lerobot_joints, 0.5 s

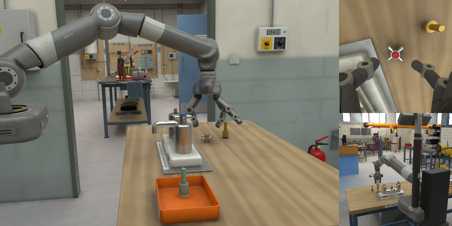R joints -21 58 -33 61 6 81 -7, 764 63 85, -1 0 -100, 90 -43 -1, 65, tips 0 -45 176, 30 120 161, 0 43 178, -30 124 157. Torso joints 791. Camera 304 -1018 349, 27 95 -19, 96 -28 -3
{"j1.pos": -21.2, "j2.pos": 57.8, "j3.pos": -32.7, "j4.pos": 61.3, "j5.pos": 6.2, "j6.pos": 81.3, "j7.pos": -7.4, "grip.pos": 43, "thumb_x.pos": 0.0, "thumb_y.pos": -45.3, "thumb_z.pos": 175.5, "index_x.pos": 30.3, "index_y.pos": 120.2, "index_z.pos": 161.0, "middle_x.pos": 0.0, "middle_y.pos": 43.4, "middle_z.pos": 178.0, "ring_x.pos": -30.3, "ring_y.pos": 124.4, "ring_z.pos": 156.8, "t1.pos": 791.2}

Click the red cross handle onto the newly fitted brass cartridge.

{"j1.pos": -21.0, "j2.pos": 60.1, "j3.pos": -31.5, "j4.pos": 62.7, "j5.pos": 8.7, "j6.pos": 76.4, "j7.pos": -6.2, "grip.pos": 36, "thumb_x.pos": 0.0, "thumb_y.pos": -40.3, "thumb_z.pos": 175.5, "index_x.pos": 30.3, "index_y.pos": 124.4, "index_z.pos": 156.7, "middle_x.pos": 0.0, "middle_y.pos": 38.4, "middle_z.pos": 178.0, "ring_x.pos": -30.3, "ring_y.pos": 124.5, "ring_z.pos": 156.6, "t1.pos": 791.2}
